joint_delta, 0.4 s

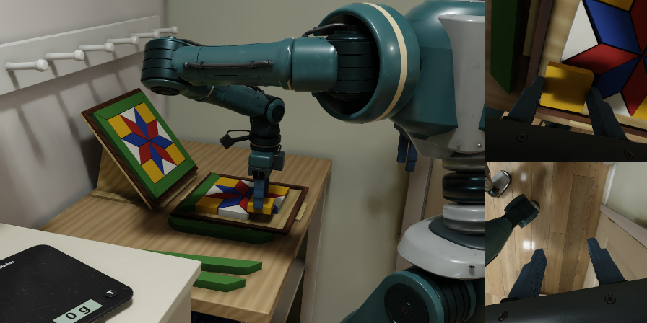R joints 20 53 -37 135 57 -105 -4, 301 -229 109, 0 1 -100, 88 -47 0, 52. L joints 84 42 -114 115 73 -67 124, 369 158 61, 1 1 -100, 71 -70 0, 53. Torso joints 389. Base. Camera -564 813 567, 79 -51 -35, -53 -85 4

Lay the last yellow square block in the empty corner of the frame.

R499500500499500501499500 L502467493478507509478496 B500500500
